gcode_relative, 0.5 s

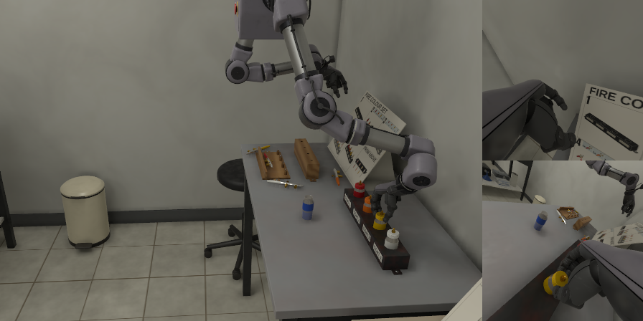R 328 -437 90, -1 0 -100, -29 96 0, 23, tips 16 30 123, 22 69 125, 5 67 125, -12 43 56, -28 40 51. L 388 301 253, 36 -30 -88, -64 -77 0, 28, tips 15 -17 125, 23 -76 126, 5 -43 74, -11 -40 66, -27 -38 59. Base. Camera -200 -1620 826, 8 91 -42, 100 -8 1

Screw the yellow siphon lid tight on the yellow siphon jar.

T1 G91 G1 X-3.6 Y-0.8 Z-0.8 A0.3 B0.0 C-57.0 S8.1
T2 G91 G1 X0.0 Y0.0 Z0.0 A0.0 B0.0 C0.0 S27.8
